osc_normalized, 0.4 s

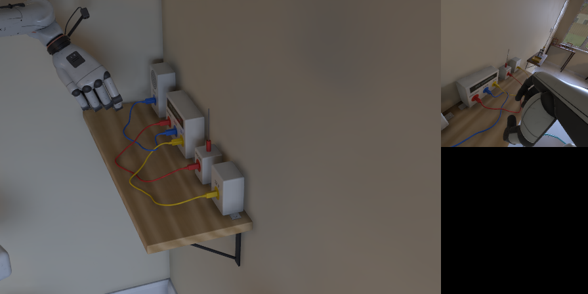R 550 -38 127, 36 -8 -93, -9 -99 5, 26, tips 24 33 155, 24 100 156, 9 62 106, -14 57 93, -30 55 85. Base. Camera -364 -1525 1050, 56 64 -52, 76 -65 1

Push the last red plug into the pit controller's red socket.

done
